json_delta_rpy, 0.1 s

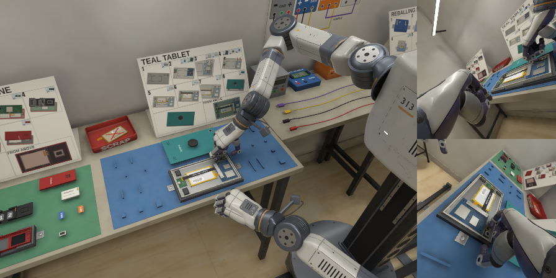R 444 -348 9, 0 0 -100, 100 -1 0, 25, tips 16 19 106, 16 75 108, 6 43 74, -10 40 66, -21 39 60. L 551 -147 54, 34 -54 -76, -41 65 -64, 0, tips 21 -44 80, 18 -48 124, 6 -43 74, -10 -41 66, -22 -39 60. Base. Camera 768 273 772, -28 -67 -69, -92 39 0

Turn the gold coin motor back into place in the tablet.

{"right": {"position": {"x": -0.4, "y": 1.7, "z": -0.1}, "grip": 0.25}}
